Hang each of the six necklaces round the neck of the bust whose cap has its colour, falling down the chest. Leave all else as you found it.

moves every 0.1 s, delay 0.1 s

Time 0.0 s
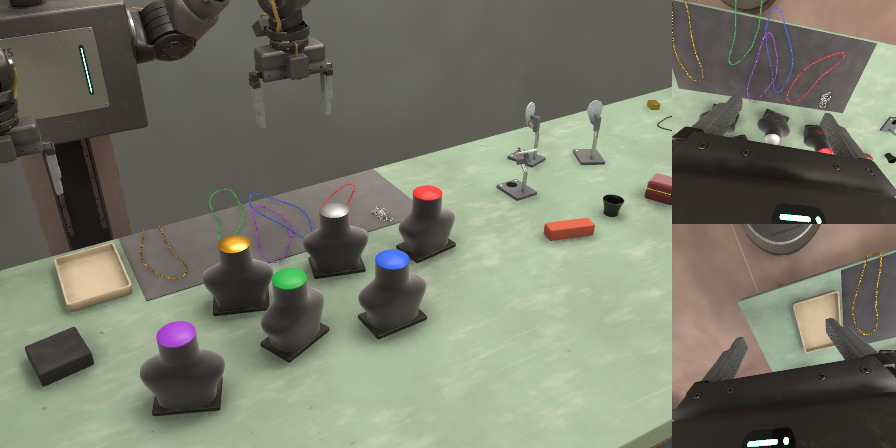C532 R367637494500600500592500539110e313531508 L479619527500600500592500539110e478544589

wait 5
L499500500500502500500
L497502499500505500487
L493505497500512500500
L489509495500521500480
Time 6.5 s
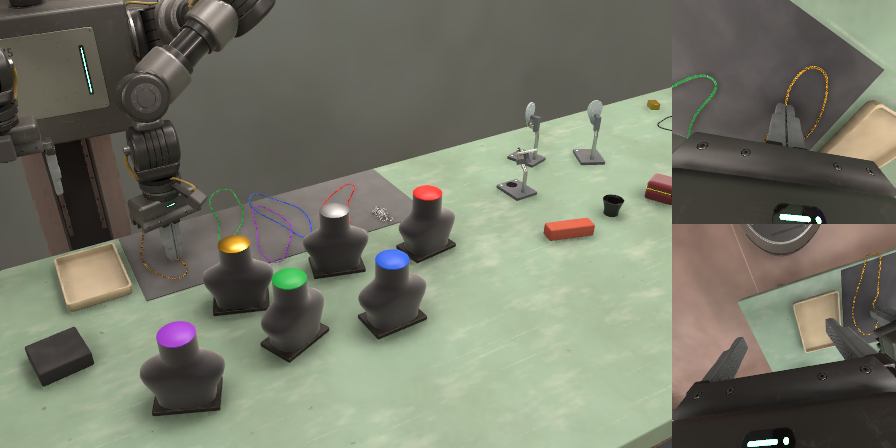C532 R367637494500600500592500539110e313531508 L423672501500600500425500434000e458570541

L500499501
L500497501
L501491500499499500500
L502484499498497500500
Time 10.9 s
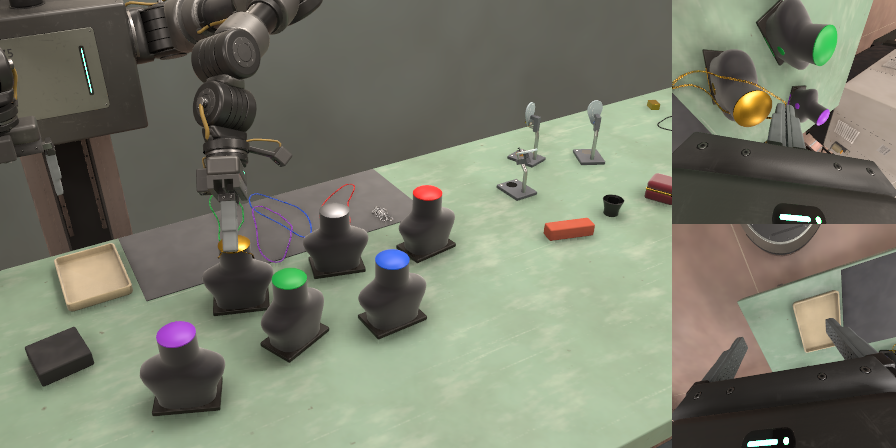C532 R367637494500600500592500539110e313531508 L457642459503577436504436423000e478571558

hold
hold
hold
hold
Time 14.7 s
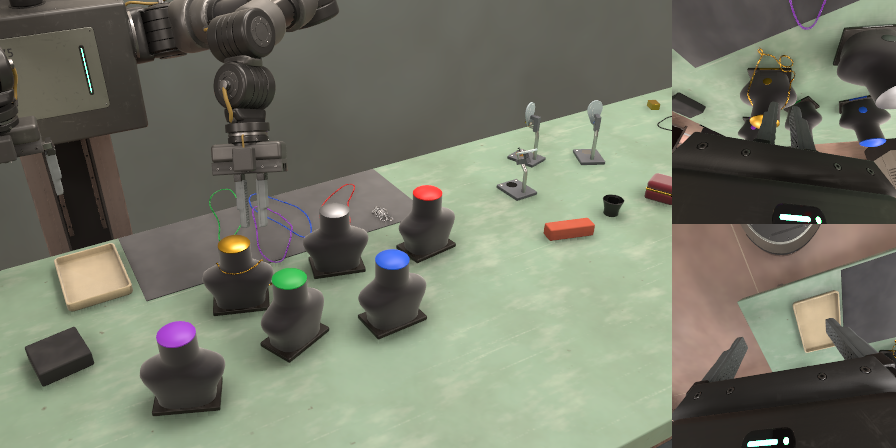C532 R367637494500600500592500539110e313531508 L463643480502589455599493491018e486576567

L476514543511491504500e499491504
L474523548513490504500e496488501
L472527551515490504500e495490498
L473527550516492504500e493491495
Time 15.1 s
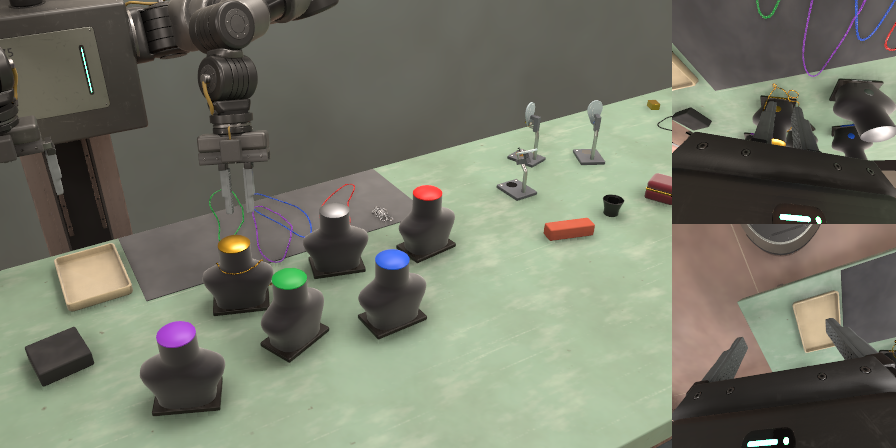C532 R367637494500600500592500539110e313530508 L455647496503595468600498503023e485572569

L474527548517493503500e493495491
L476525545517493503500e494501489
L480520537514494503500e496505490
L485516528510495503500
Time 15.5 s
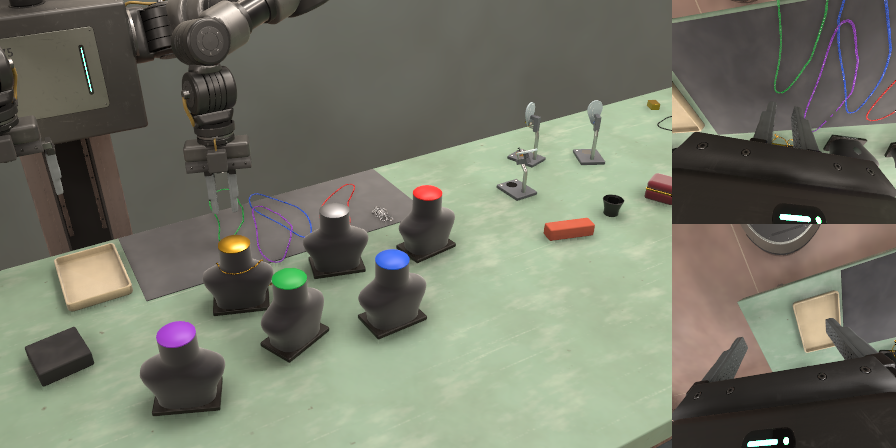C532 R367637494500600500592500539110e313531508 L445658516502599489599499513023e483570566

L491510517506497502500
L495505509504499501500
hold
hold
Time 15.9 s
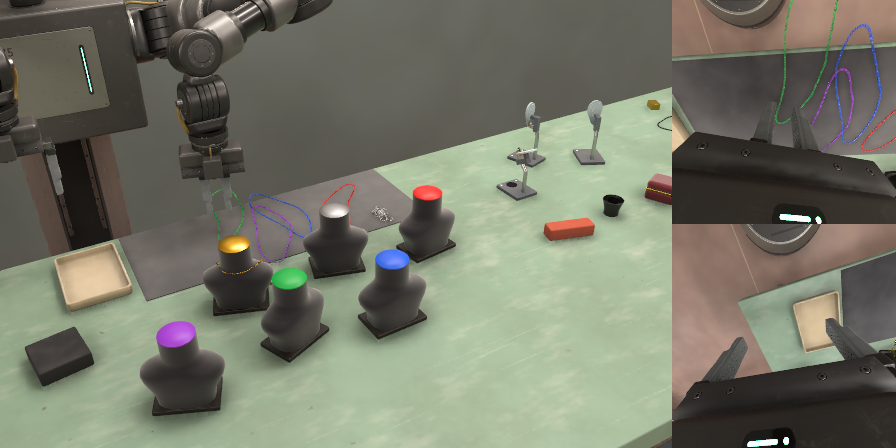C532 R367637494500600500592500539110e313530508 L441662524500600500598500518023e482572564

hold
hold
L499502501
L498505502
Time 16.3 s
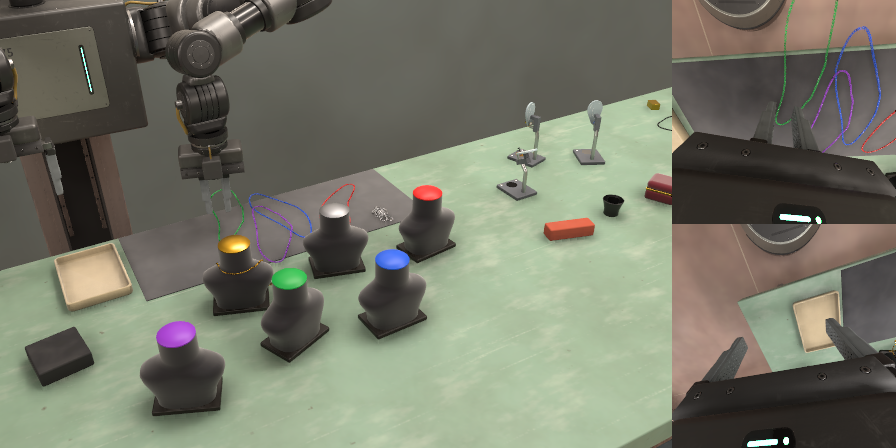C532 R367637494500600500592500539110e313530508 L441662524500600500598500518023e482572564

L497512503
L496517505
L497520505
L498517503
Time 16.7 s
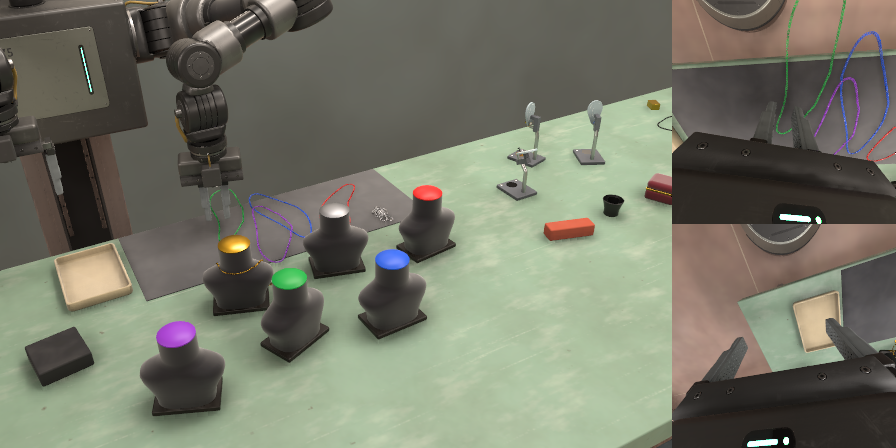C532 R367637494500600500592500539110e313530508 L440668526500600500598500518023e483575563

L499512501
L499507501
hold
L500501500500500500477
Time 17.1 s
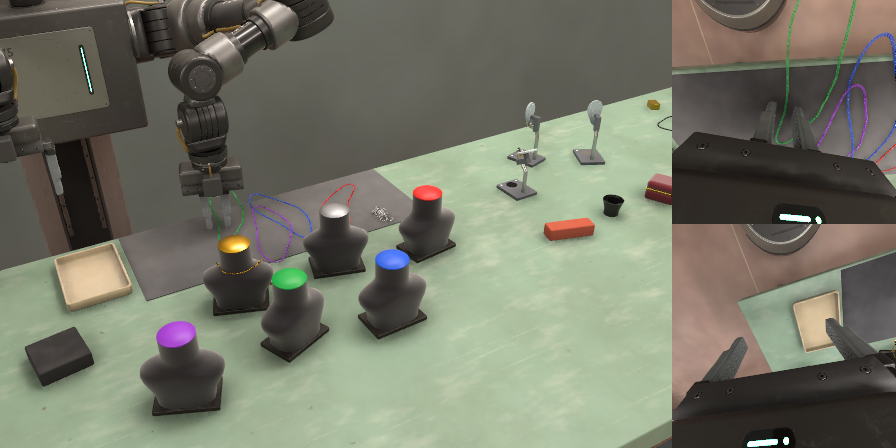C532 R367637494500600500592500539110e313530508 L440672526500600500598500518023e483579561

hold
hold
hold
hold
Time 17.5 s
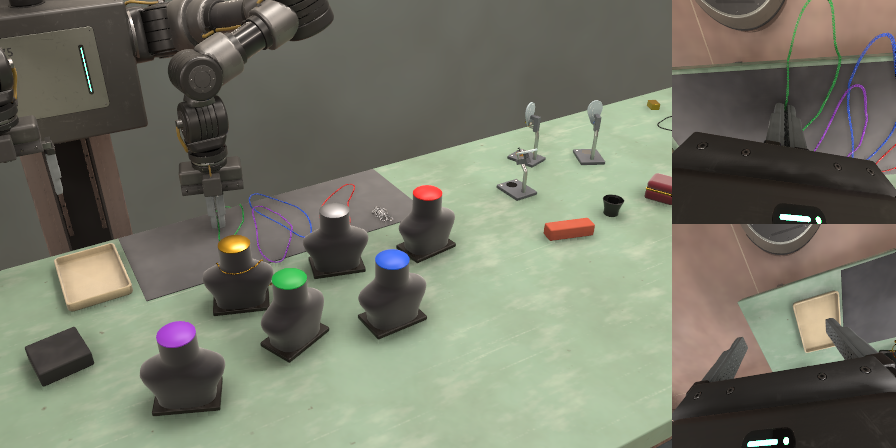C532 R367637494500600500592500539110e313530508 L440672526500600500598500518001e483579561

hold
hold
hold
hold
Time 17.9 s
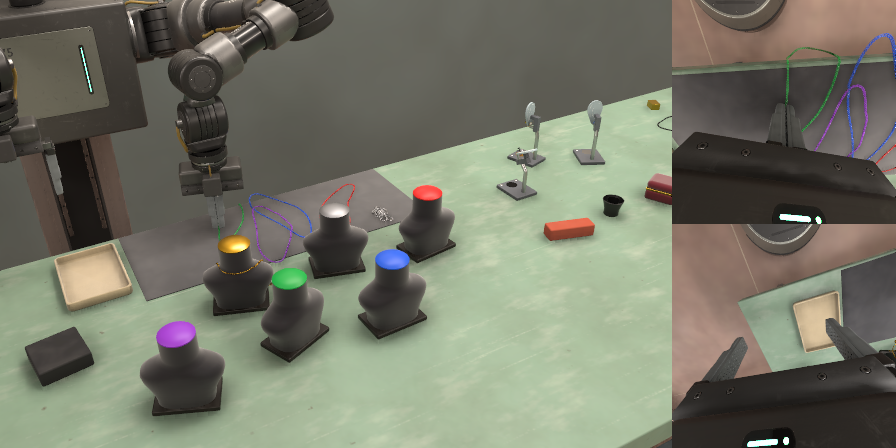C532 R367637494500600500592500539110e313531508 L440672526500600500598500518000e483579561

hold
L500500500
L500497500
L500490498499501499500
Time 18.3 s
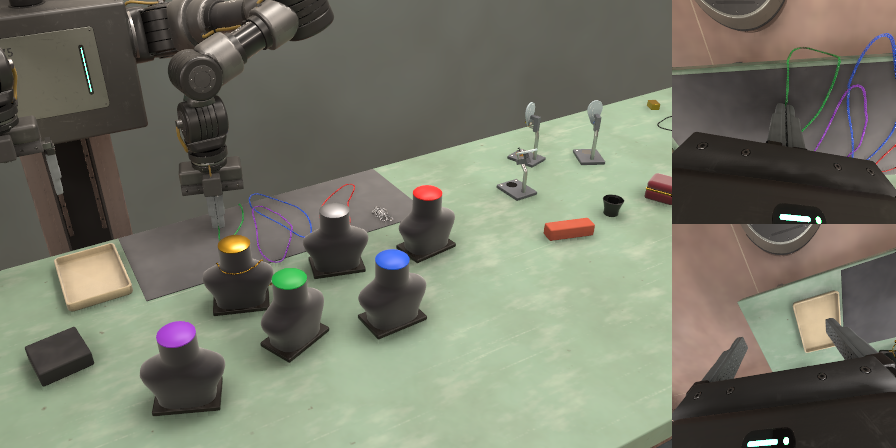C532 R367637494500600500592500539110e313530508 L440672526500600500598500518000e483579561

L500482496498502498500
L499471492497504495500e488471499
L498462487495507492500e479456498
L498454479492510489500e472451496
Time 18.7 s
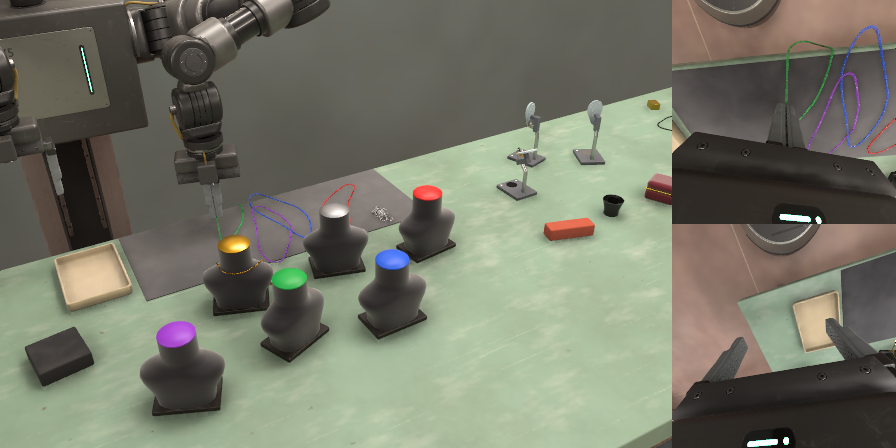C532 R367637494500600500592500539110e313531508 L440663524504600497599496514000e481573562

L497451474491512486500e466450496
L497451469491513485500e460450495
L497454466492513484500e459458493
L497459462492513483500e459468489
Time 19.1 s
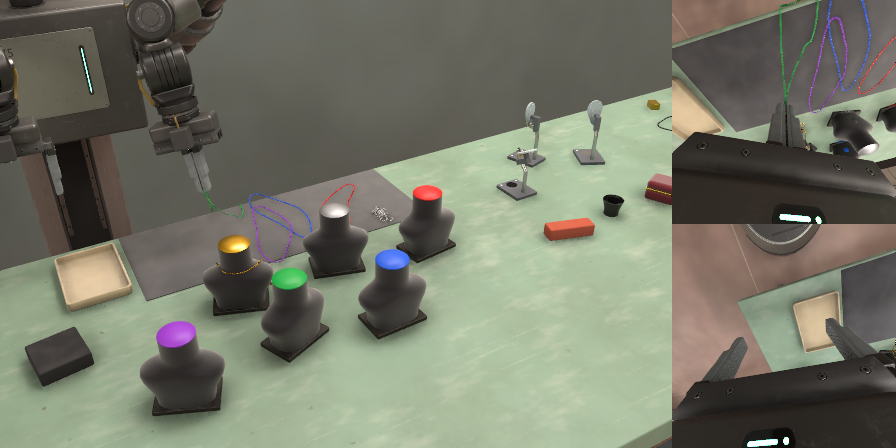C532 R367637494500600500592500539110e313531508 L438644513521596482598478499000e468553560

L496465457492513483500e453471487
L496475452493512483500e451479482
L496483449493511483500e454492476
L496491449494510483500e459504472
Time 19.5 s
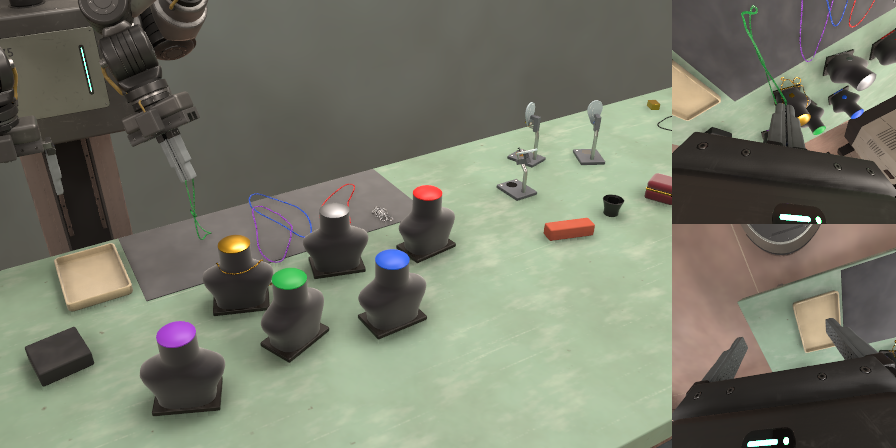C532 R367637494500600500592500539110e313530508 L436631495538586467588456486000e449541556

L497497450495509483500e462510471
L497500453496509485500e466513472
L499500455496508486500e471516475
L503501456498508488500e481520477
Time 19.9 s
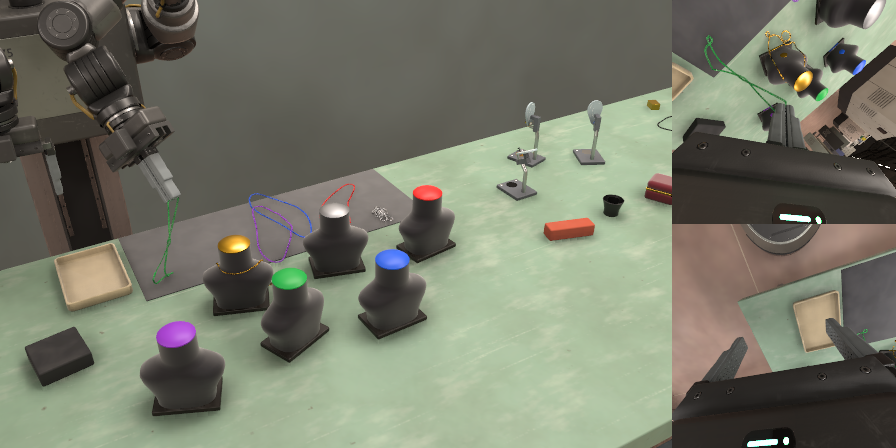C532 R367637494500600500592500539110e313531508 L434629475551574456574436479000e433544545

L508501458500508490500
L517501463503507492500
L525501470504507494500e508518491
L533500481505507495500e522516497
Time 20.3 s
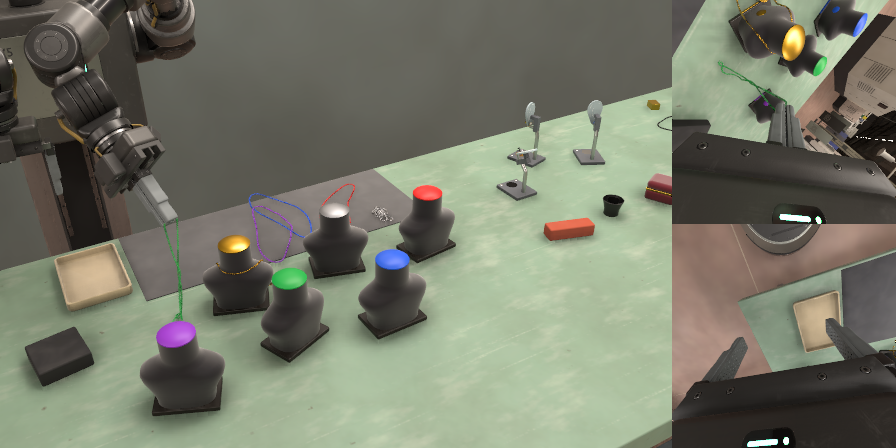C532 R367637494500600500592500539110e313530508 L438629459556567451562427470000e427551537

L538500490505507496500e531513502
L541498499505506496500e535509507
L541496504504506496500
L539495505503505497500
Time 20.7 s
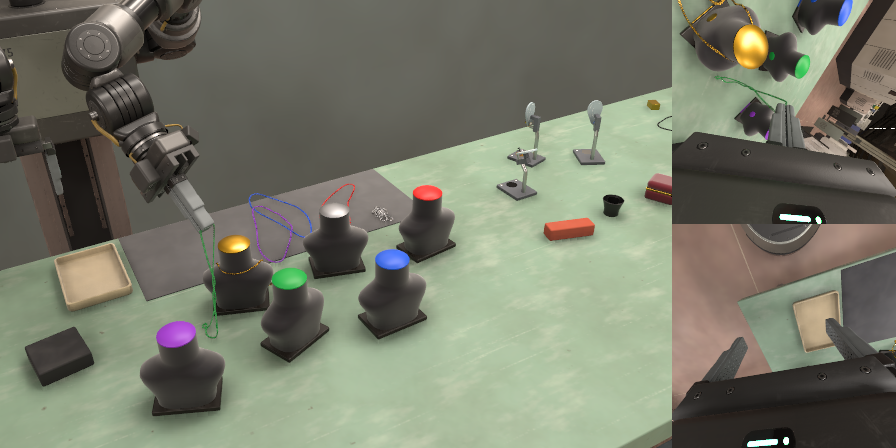C532 R367637494500600500592500539110e313530508 L453628455555567451554426460000e437556537

L536494504502503497500e529505512
L528495501e525510508
L522497499501501499500e517509505
L513498498
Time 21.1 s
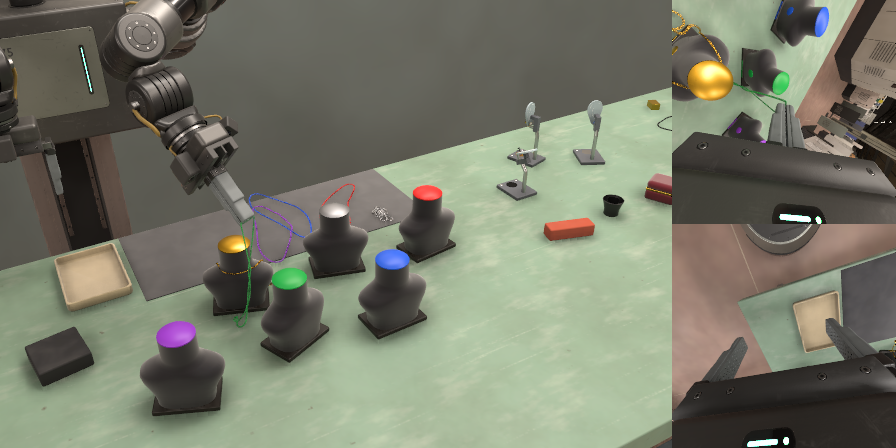C532 R367637494500600500592500539110e313530508 L466626455556567450550426456000e449558542

L506498498500500500500
hold
hold
hold
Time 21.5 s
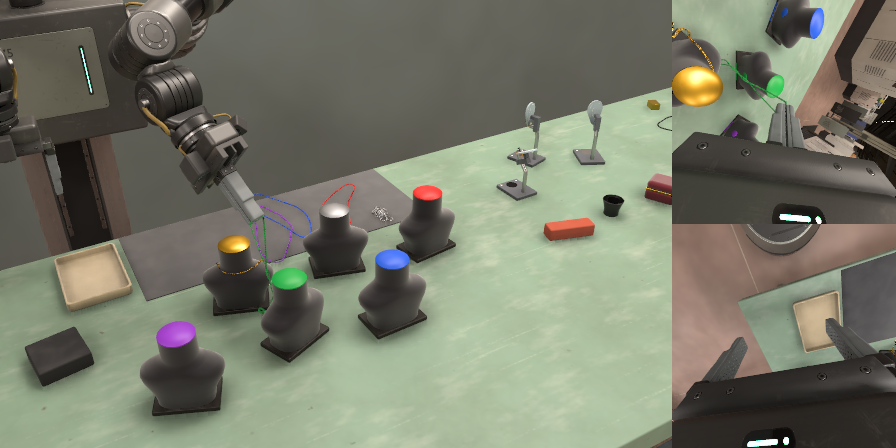C532 R367637494500600500592500539110e313531508 L469626455555567451550426455000e451559542

hold
hold
hold
hold
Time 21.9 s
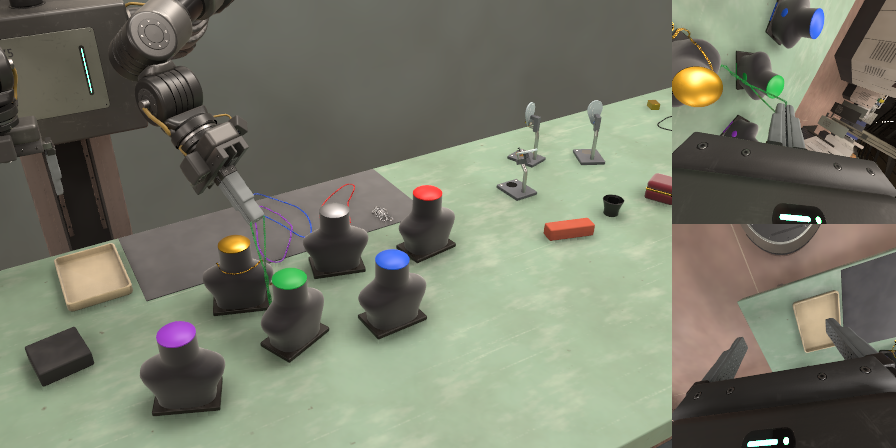C532 R367637494500600500592500539110e313531508 L469626455555567451550426455000e451559542

hold
L501502500
L502505499
L504513497
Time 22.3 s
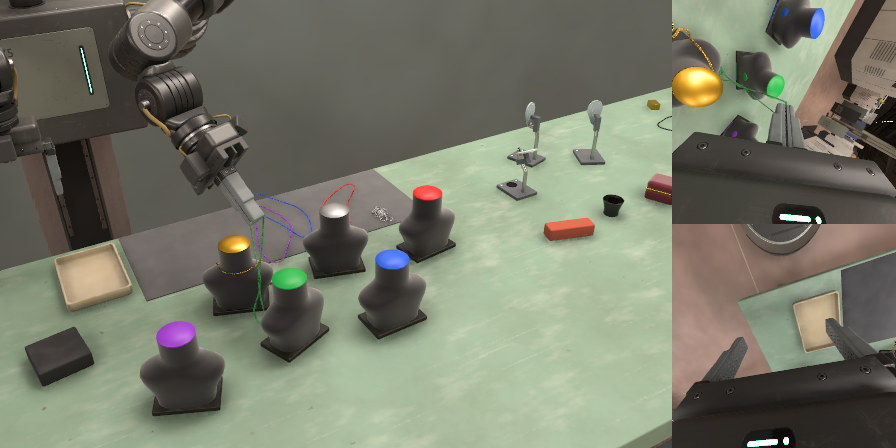C532 R367637494500600500592500539110e313531508 L469626455555567451550426455000e451560542

L507520494
L511524490e508524492
L516522487e508525492
L520517485
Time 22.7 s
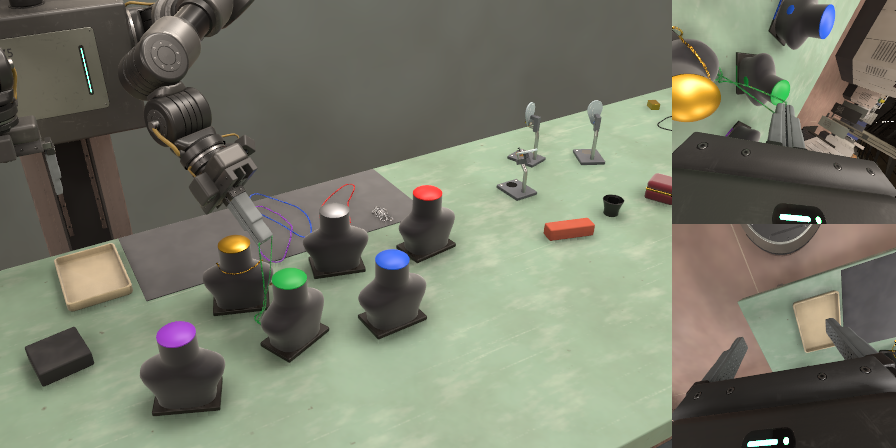C532 R367637494500600500592500539110e313531508 L472634451555567451550426455000e452565540

L521511482
L520506480
L520505481e498521492
L519505482e497522491
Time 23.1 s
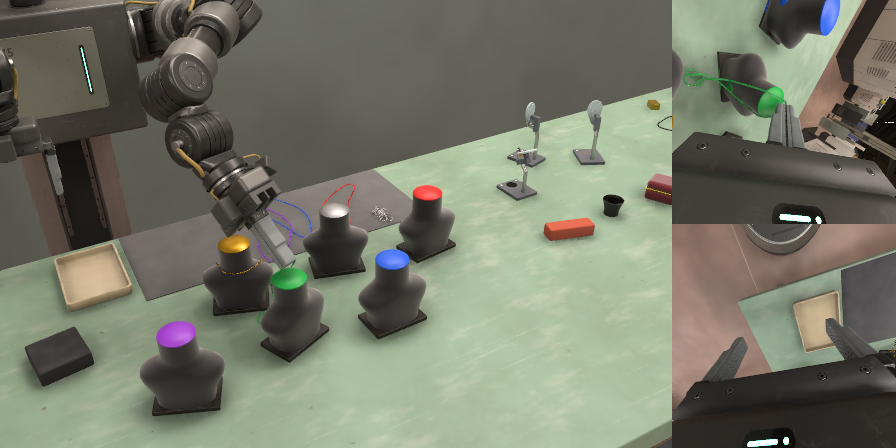C532 R367637494500600500592500539110e313530508 L480639444555567451550426455000e452574536

L516507485
L510505490
L505504495
hold
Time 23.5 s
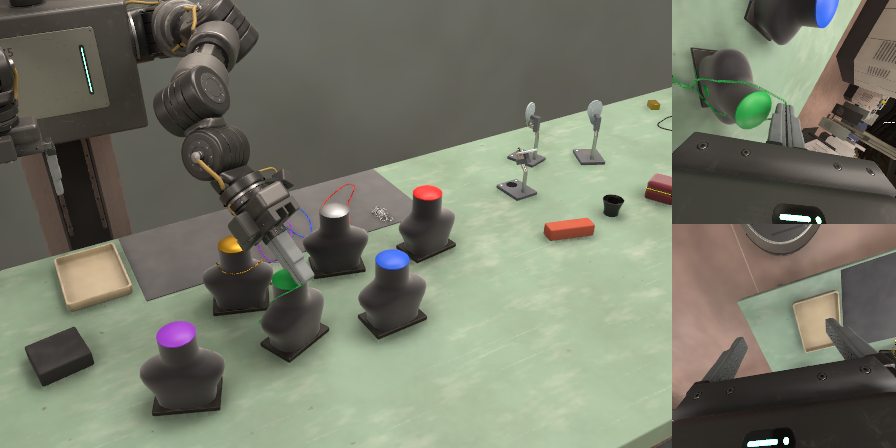C532 R367637494500600500592500539110e313530508 L486641438555567451550426455000e450581532

hold
hold
hold
hold
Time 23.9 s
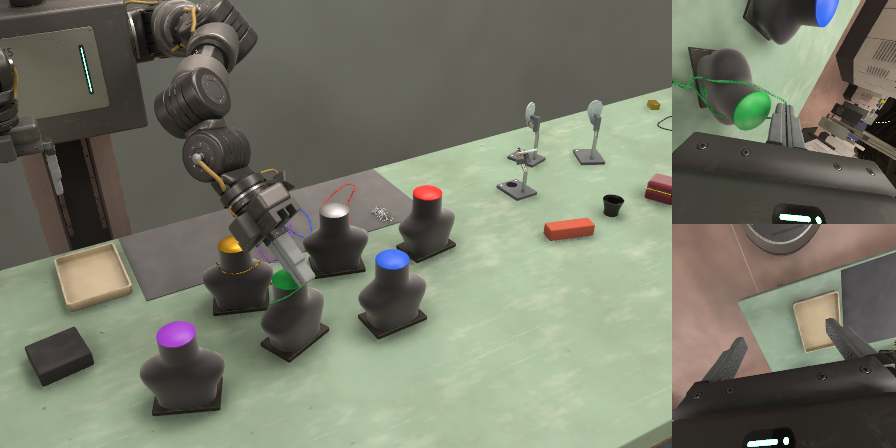C532 R367637494500600500592500539110e313530508 L486641438555567451550426455000e450582532

hold
hold
hold
hold
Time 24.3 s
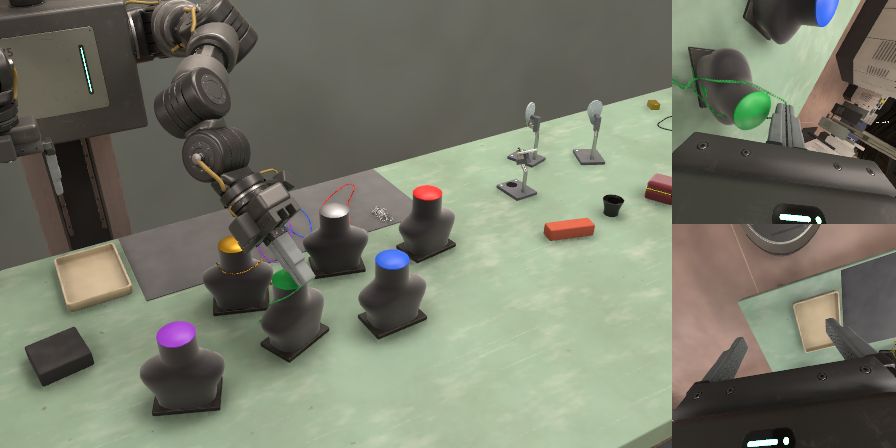C532 R367637494500600500592500539110e313530508 L486641438555567451550426455000e450582532

L497501497502502499500
L494502493504505497500
L485506487510512494500e483514488
L477510484517519491500e472519483
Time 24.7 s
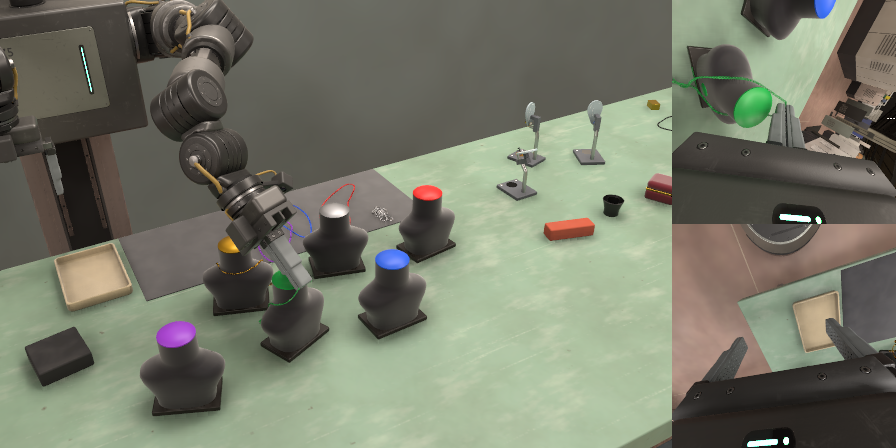C532 R367637494500600500592500539110e313530508 L485642436555567451546426450000e448583531

L469513489523525490500e469516483
L466511497526527490500
L469508510526528493500
L475505519526528496500
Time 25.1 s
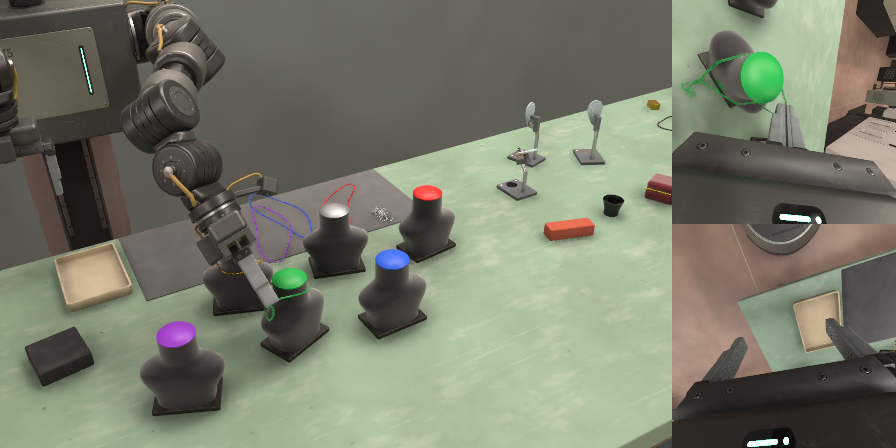C532 R367637494500600500592500539110e313531508 L472647433549575455513443419000e437588525

L487501527524526499500
L494499529521523500500
L499497523515516501500
L500498515509510501510
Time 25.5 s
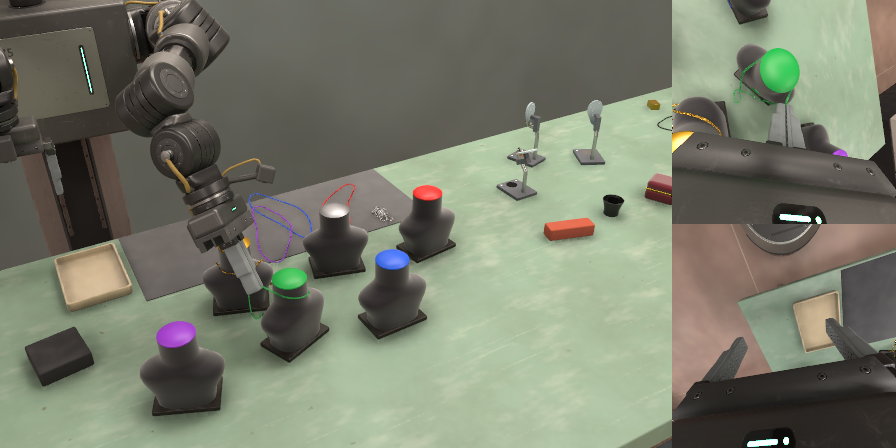C532 R367637494500600500592500539110e313531508 L467647444537586466480471406000e439582528

L500499507504504500509
hold
hold
hold
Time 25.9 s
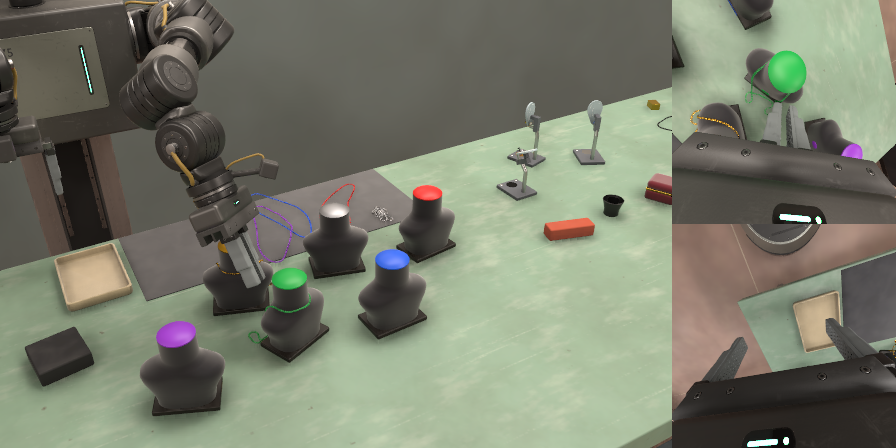C532 R367637494500600500592500539110e313531508 L467647446535588468475476406009e441579529

L500500500
hold
hold
hold
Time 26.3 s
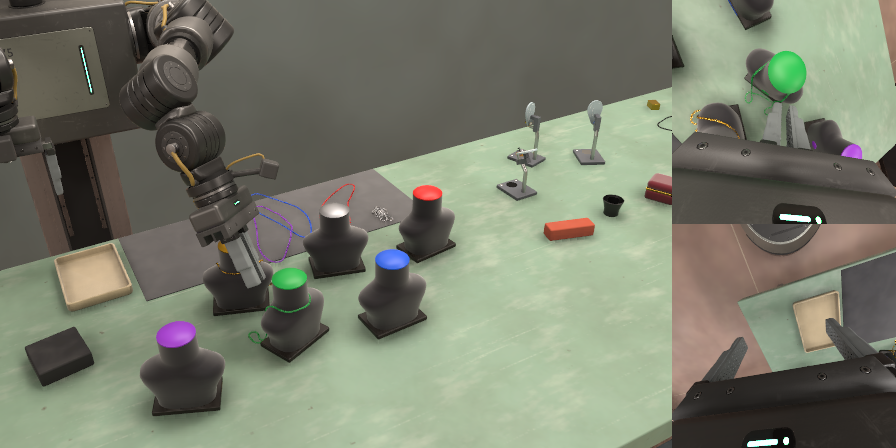C532 R367637494500600500592500539110e313531508 L467647446535588468475476406009e441579529

hold
hold
hold
hold
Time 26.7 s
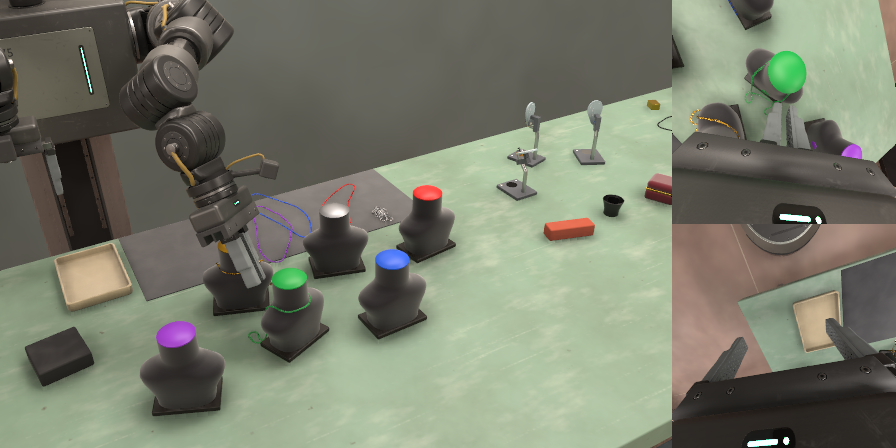C532 R367637494500600500592500539110e313531508 L467647446535588468475476406009e441579529

hold
hold
hold
hold
